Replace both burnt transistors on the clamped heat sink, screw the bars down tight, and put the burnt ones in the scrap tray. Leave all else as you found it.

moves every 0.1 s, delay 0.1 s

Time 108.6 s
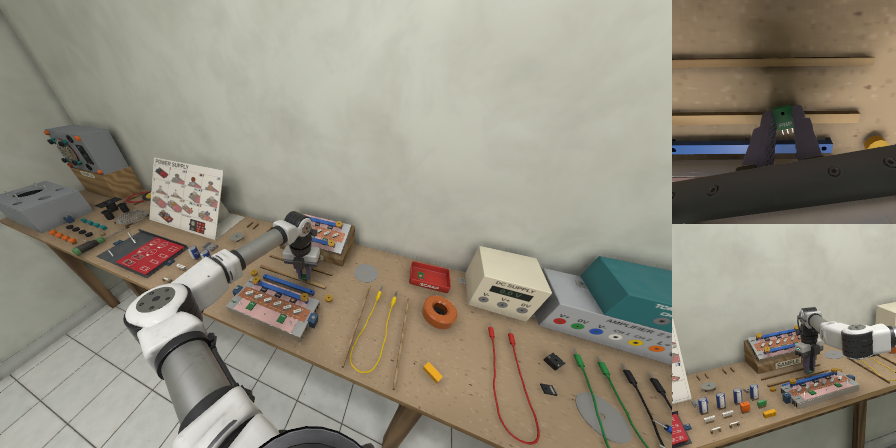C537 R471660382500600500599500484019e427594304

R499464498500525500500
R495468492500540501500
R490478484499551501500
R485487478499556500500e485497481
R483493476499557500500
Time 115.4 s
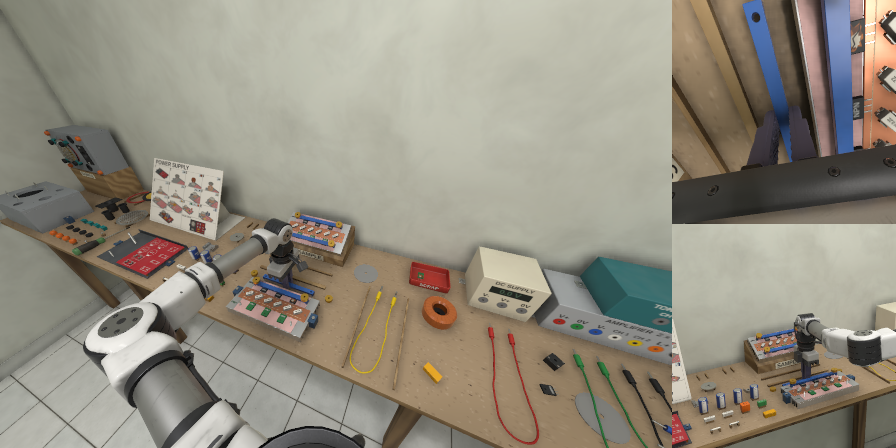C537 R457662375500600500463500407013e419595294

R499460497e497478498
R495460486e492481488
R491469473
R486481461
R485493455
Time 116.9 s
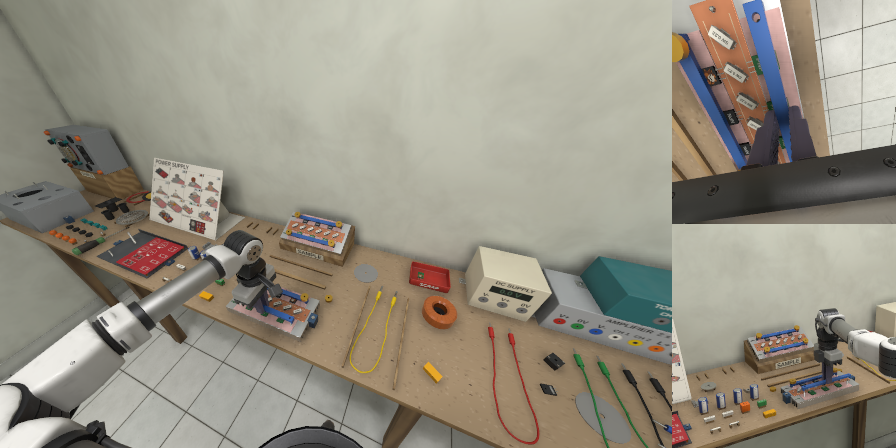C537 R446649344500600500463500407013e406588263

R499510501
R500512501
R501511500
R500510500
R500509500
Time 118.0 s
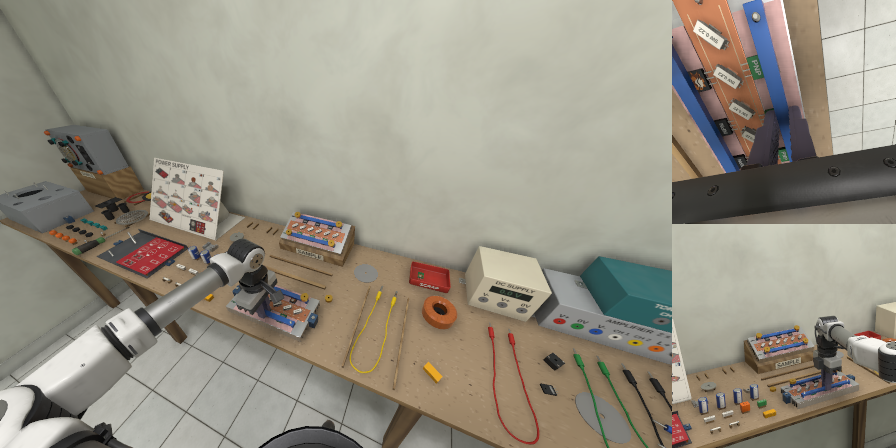C537 R446656344500600500463500407013e406591264

hold
hold
hold
hold
R499483502500491500508
R497467507500479500500
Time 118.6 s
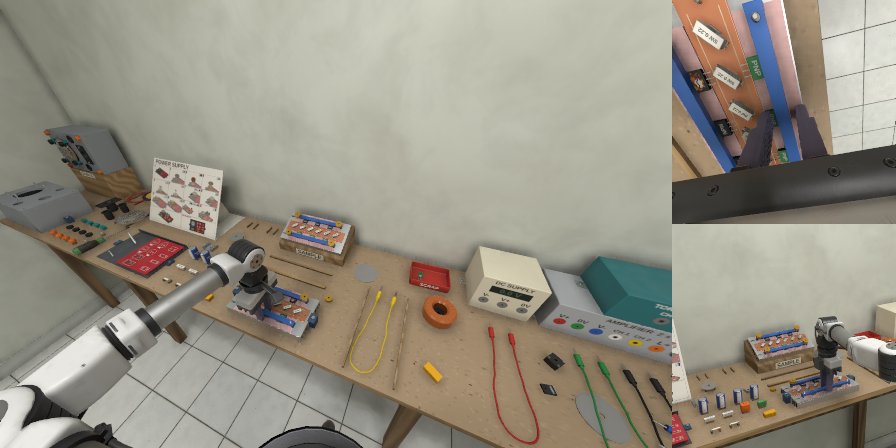C537 R446656344500600500464500407033e406591263

R489467522500465500500
R480480539500454500500e507493527
R475491549500448500500e510500534
R475496552500447500500e513501537
R475499552501446500500e515500539
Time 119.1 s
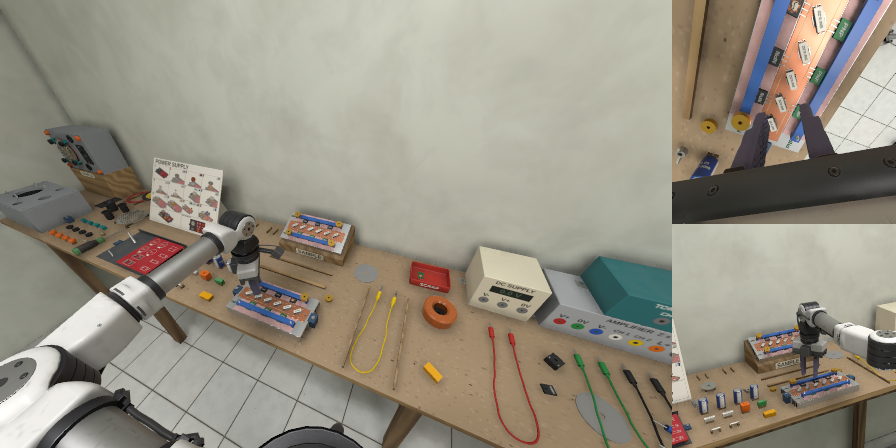C537 R438644360500600499534499406034e409586273

R474501552501446500500
R474506552501447500500
R475512549500449500500
R482525535500458501500
R490534519501471501500
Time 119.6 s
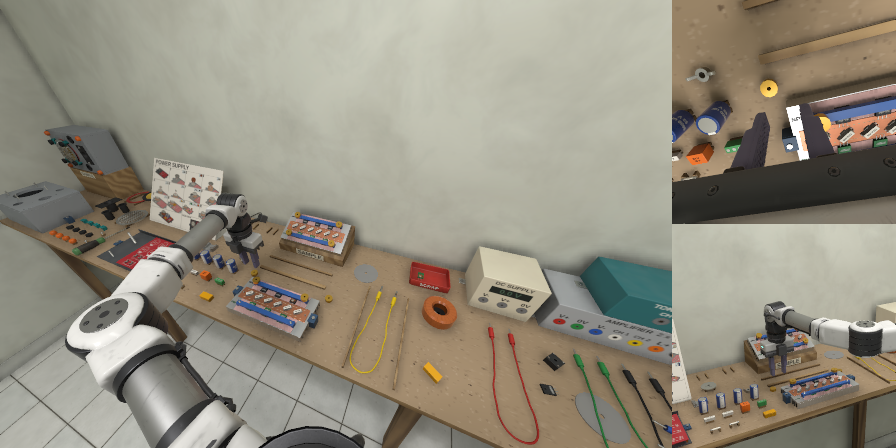C537 R426647385501600499596498471034e419587294

R496527507501485501500
hold
hold
hold
R499511500
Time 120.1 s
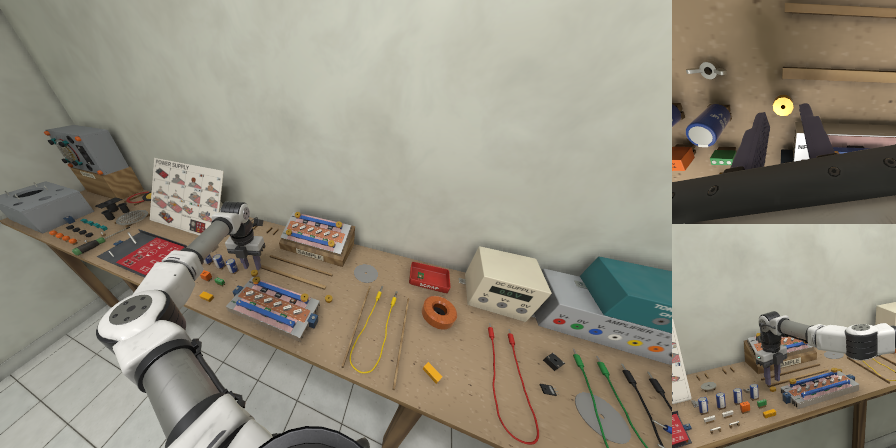C537 R424656388500600500599500490034e422592298

R499520500
R500522500
R500515500
R500508500
hold
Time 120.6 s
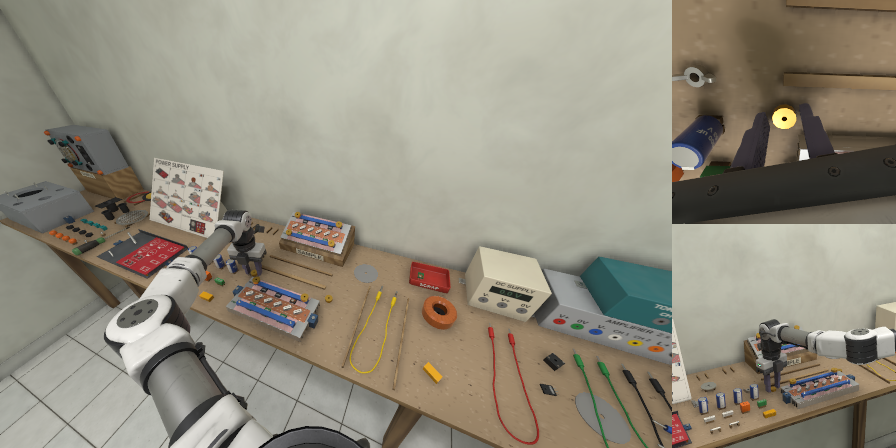C537 R424664388500600500599500489034e423595299

hold
R501500500500500500466
hold
hold
hold
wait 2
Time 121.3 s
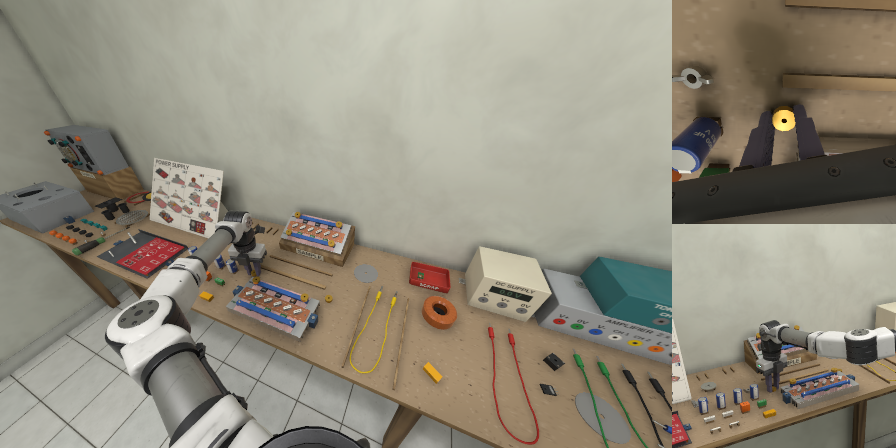C537 R424664388500600500599500489022e423596299

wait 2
R500492500500497500500
R500482500500493500500
R499467500500483500500
R500457497500473500500
R500459483500467500500
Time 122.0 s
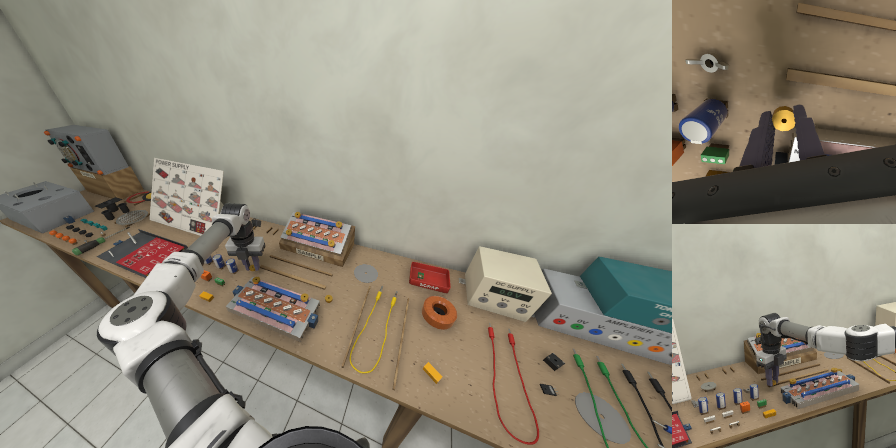C537 R424655388500600500600500506022e422592298

R501469466500465500500
R501484454500465499500
R501494448499465499500
R501501446499465499500e478505451
R502505447499466500500
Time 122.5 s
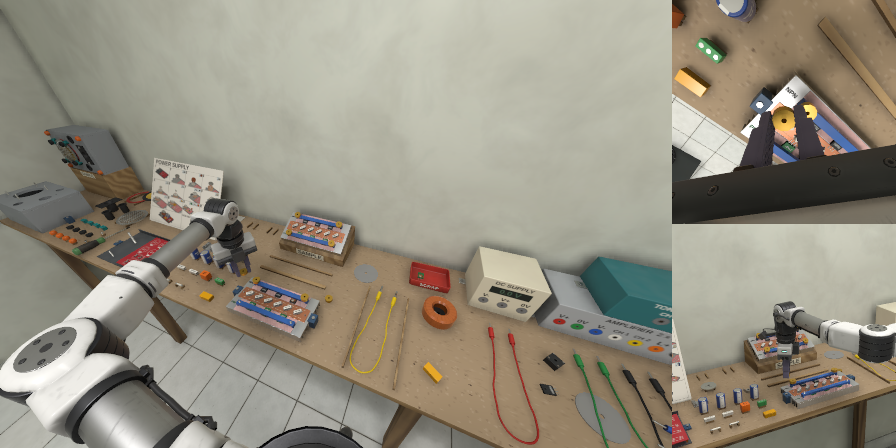C537 R424644369500600500578500562022e412586282

R502514456499471499500
R501521467499478499500
R501518482500488499500
R501507493500496500500
R500501499
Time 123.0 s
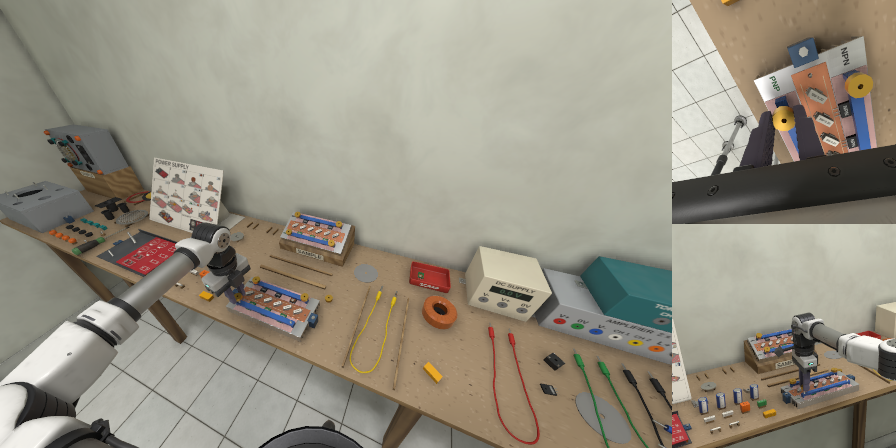C537 R425650352501600500549499587022e407590264

hold
hold
hold
R500504500
R500508500
R500510500
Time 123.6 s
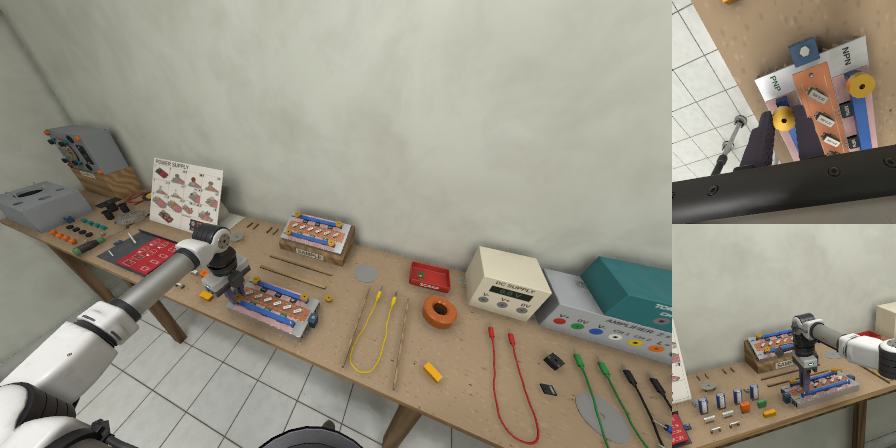C537 R425650352500600500549500587022e406590264

R500507500
R500504500
hold
hold
R500503500500521500500
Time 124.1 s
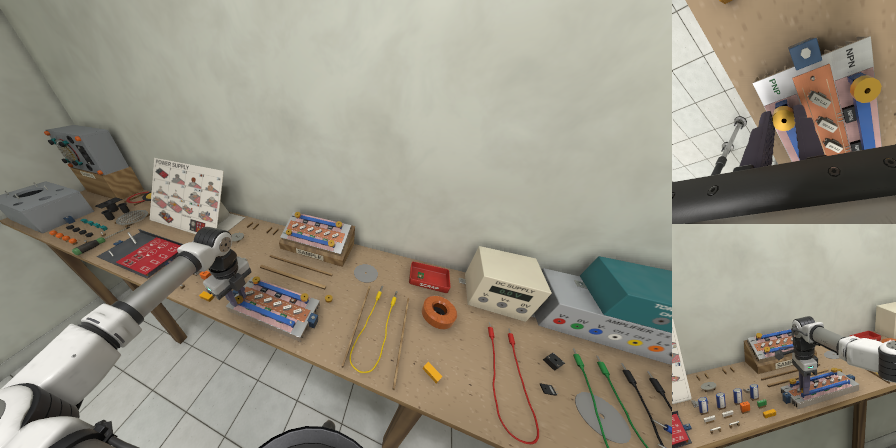C537 R425653352500600500549500587022e406591264

R500503500500543500500
R500503500500555500500
R500503500500556500500
R500503499500556500500
R500503499500556501500
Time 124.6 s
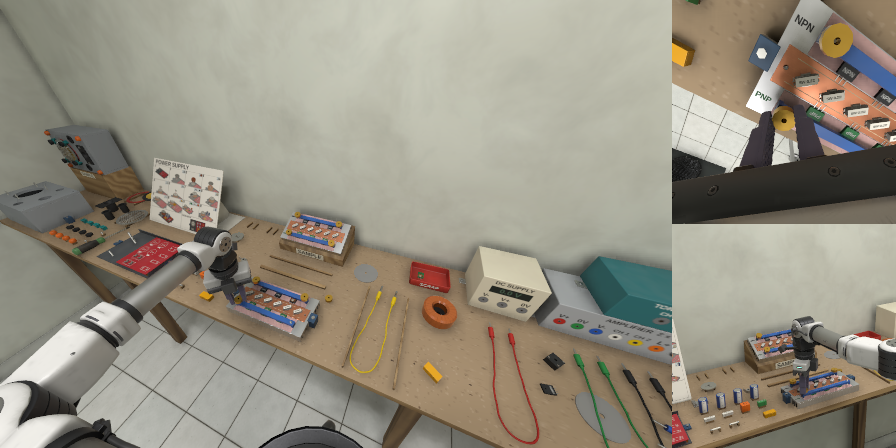C537 R425653352501600500596499529022e406590264

R500503499500556501500
R500503500500556500500e500501500
R500503500500555500500
R500503500500555500500
R499503500500556501500
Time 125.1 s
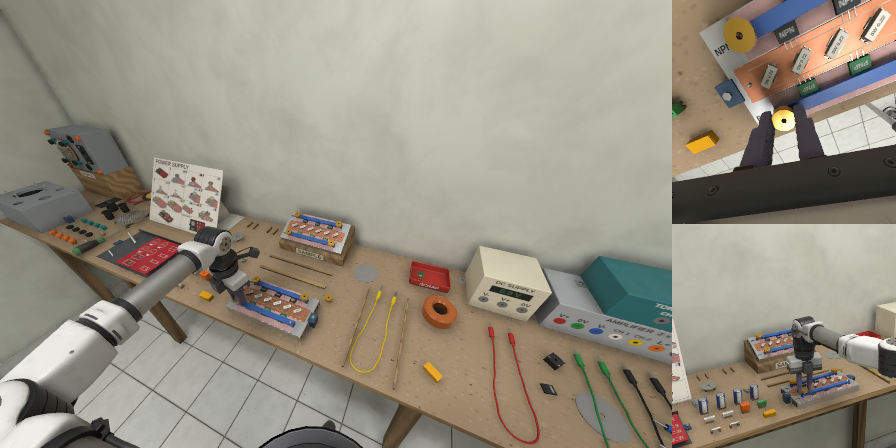C537 R425652352500600500578500438022e406589264

R499503500500556501500
R499503500500556501500
R499503500500556500500e500501500
R499503500500556501500
R499503500500556501500
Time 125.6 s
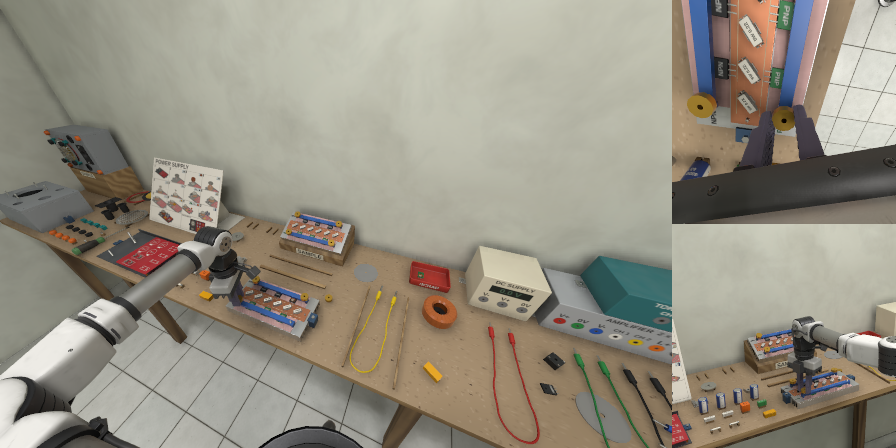C537 R425652352500600500492500400022e406587264

R499503500500556501500
R499503500500556500500
R499503500500556500500
R499503500500556501500
R499503500500556501500
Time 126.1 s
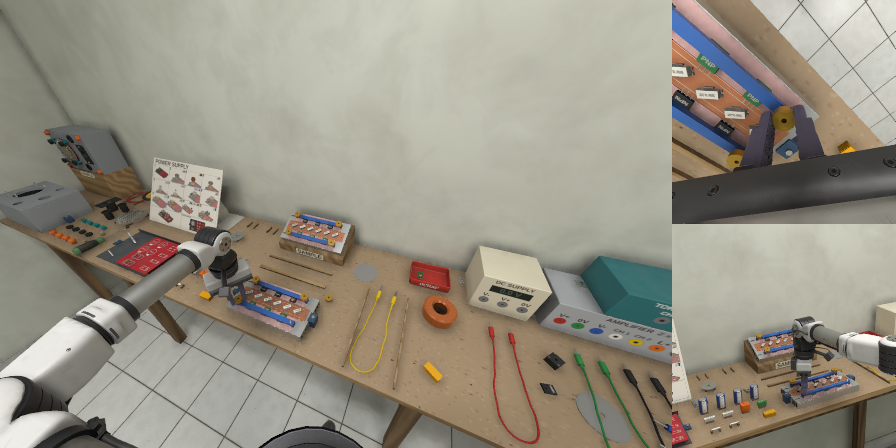C537 R425652352500600500413500450022e406586264

R500503500500552501510e500503501
R500503500500534501500
R500503500500515500500
hold
hold
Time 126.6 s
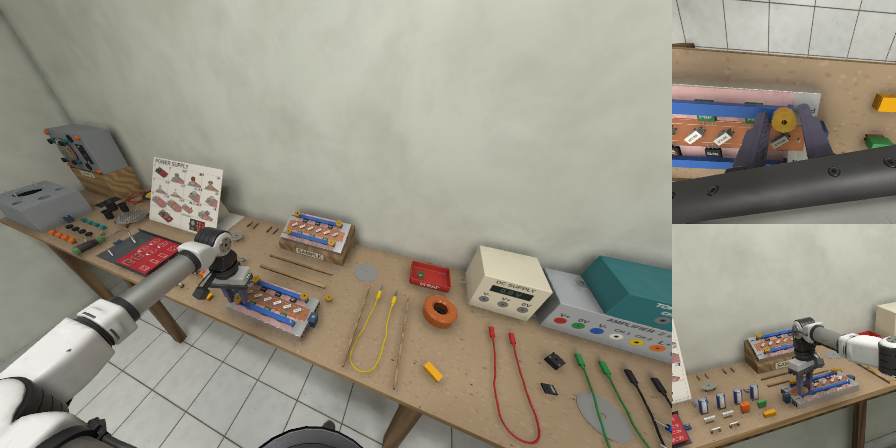C537 R425653352500600500400500508032e406587264

hold
R499500500500478501500
R499500500500456500500
R500500500500445500500
R500500500500444500500
R500500500500444500500
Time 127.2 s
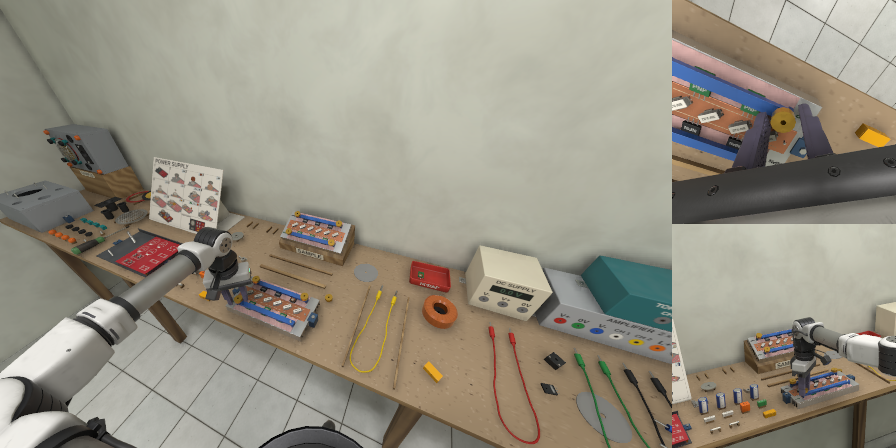C537 R425653352500600500408500461032e406586264

R500500500500444500500
R500500500500444500500
R500500500500444500500
R500499500501444500500
R500499500501444500500
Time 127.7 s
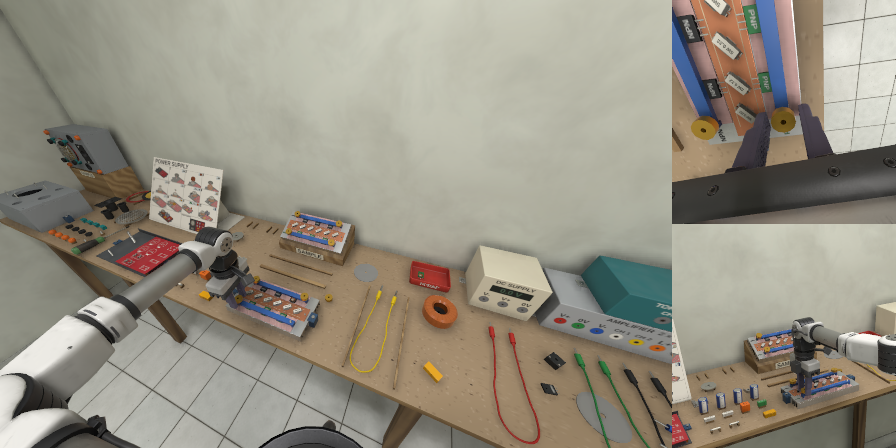C537 R425653352499600499482499402032e407586264

R500500500500445500500
R500500500500445499500
R500500500500444499500
R500500500500444500500
R500500500500444500500
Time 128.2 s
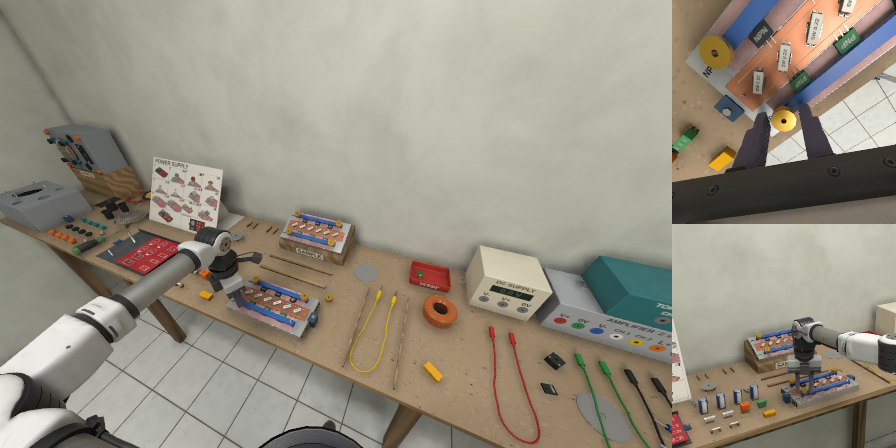C537 R425653352500600500572500430032e407585264

R500500500500444500500
R500500500500444500500
R500500500500444500500
R500500500500444500500
R500500500500444500500
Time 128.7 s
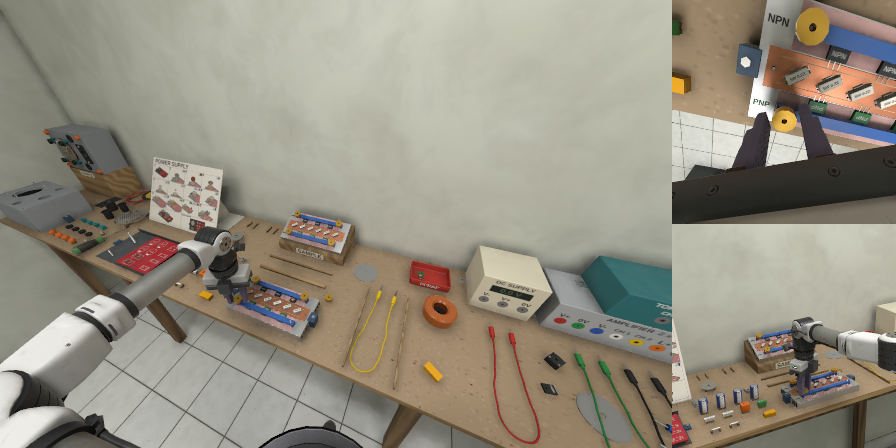C537 R425653352500600500598500521032e407584265

R500500500500445500500
R500500500500445500500
R500500500500444500500
R500499500500444500500
R500499500500444500500
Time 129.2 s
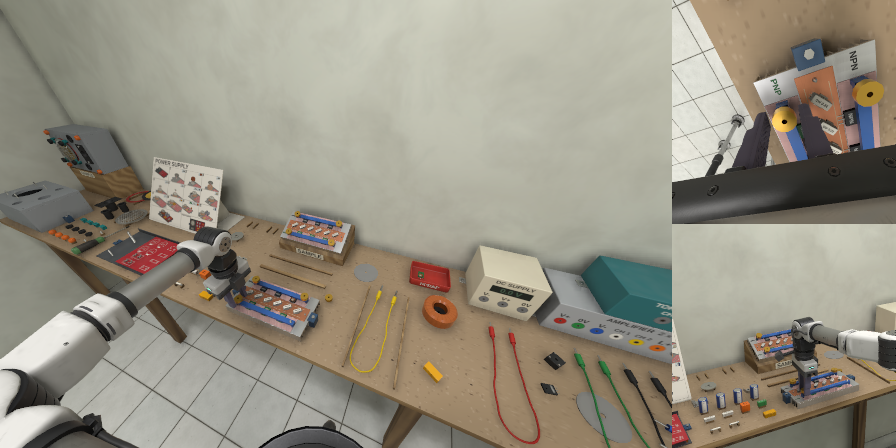C537 R425652352501600500537500593032e407583264

R500500500500444500500
R500500500500444500500
R500500500500448500500
R500500500500466500500
R500500500500486500500
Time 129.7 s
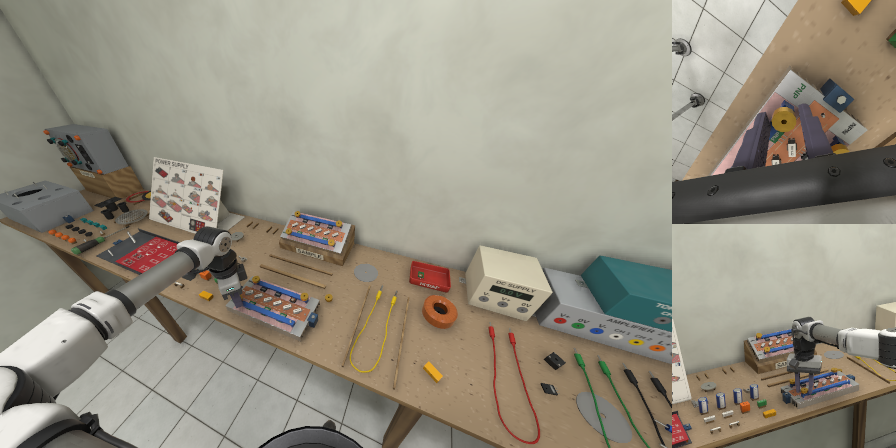C537 R425652352500600500445500583032e407581264

hold
R500500500500500500468
hold
hold
hold
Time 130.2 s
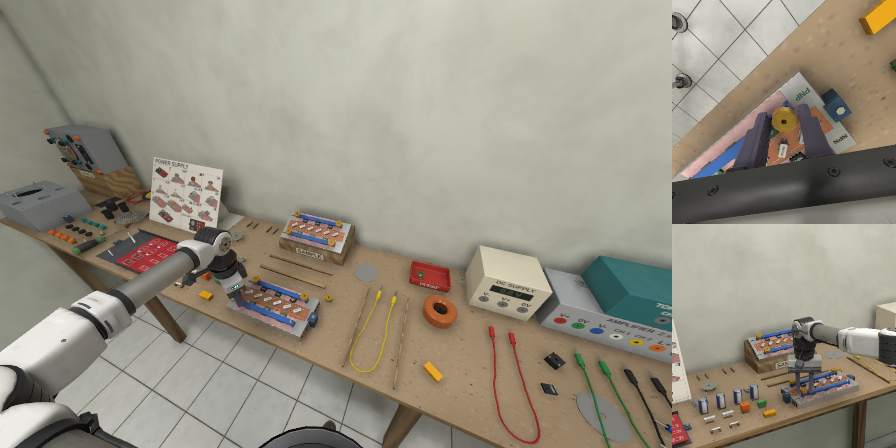C537 R425652352500600500435500576024e407580265

hold
hold
R500500500500522500500
R500500500500544500500
R500500500500555500500
R500500500500556500500
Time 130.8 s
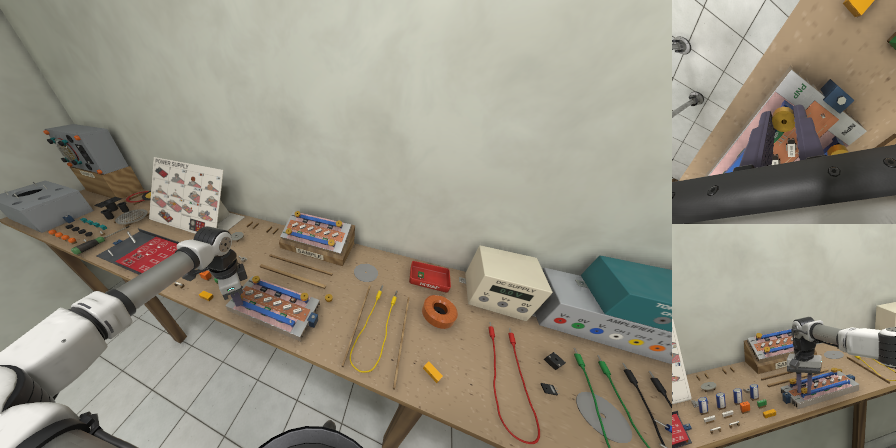C537 R425652352500600500459500591022e407581264

R500500500500556500500
R500500500500556500500
R500500500500556500500
R500500500500556500500
R500500500500556500500
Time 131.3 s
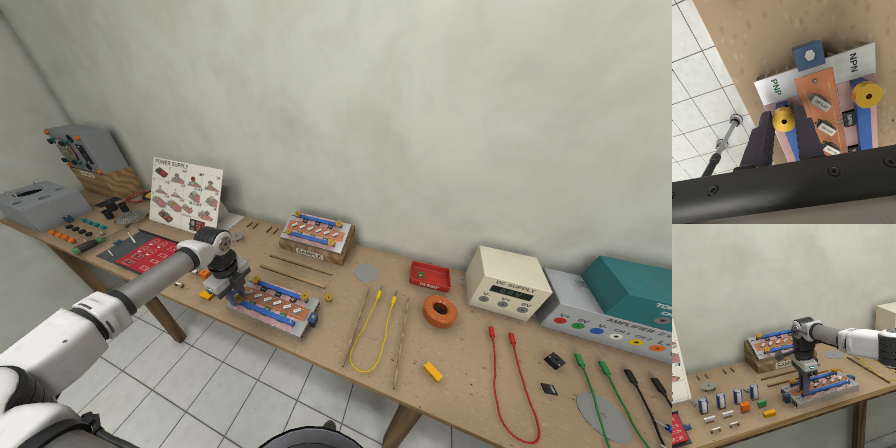C537 R425652352501600500553500585022e407581265

R500500499500556500500
R500500499500556500500
R500500499500556500500
R500500499500556500500e500504500
R500500499500556500500
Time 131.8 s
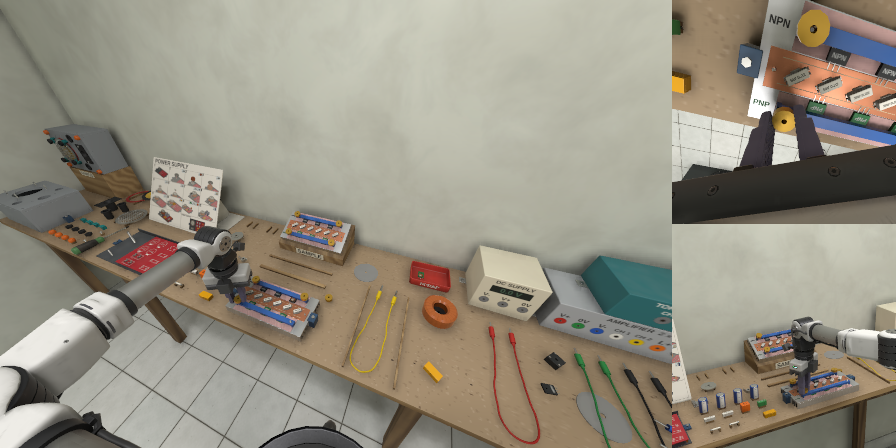C537 R425652352501600500600499503022e407582265

R500500499500556500500
R499500499500556500500
R499500499500556500500
R499500499500556500500
R499500500500556500500
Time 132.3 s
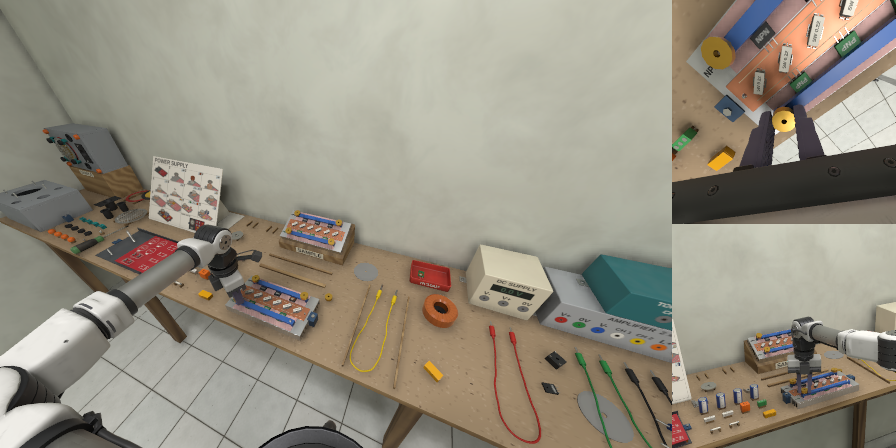C537 R425651352500600499558499418022e407582265

R499500500500556500500
R499500500500556500500
R499500500500556500500
R499500500501556500500
R499500500501556500500
